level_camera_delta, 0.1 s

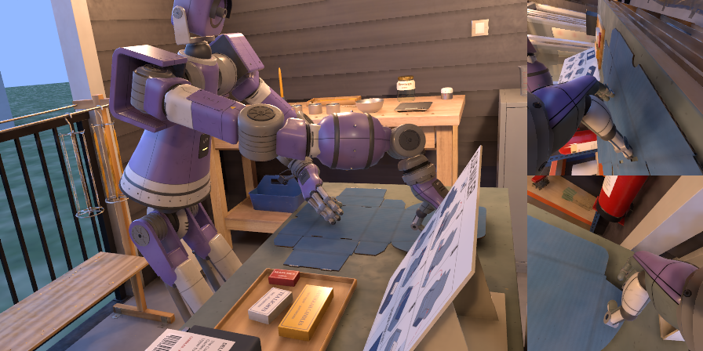R 315 444 891, -16 98 13, 74 21 -64, 29, tips 16 16 107, 16 78 108, 6 43 75, -10 40 66. L 139 454 1138, 70 68 -23, 26 5 96, 96, tips 15 14 122, 21 -106 124, 4 -106 125, -13 -107 122. Base. Camera 468, -3 28 96, 99 11 0

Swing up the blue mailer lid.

R500518501500500500501t500500500i500500500m500500500r500500500 L500513501502499502494t516486503i506514503m500500500 B500500500
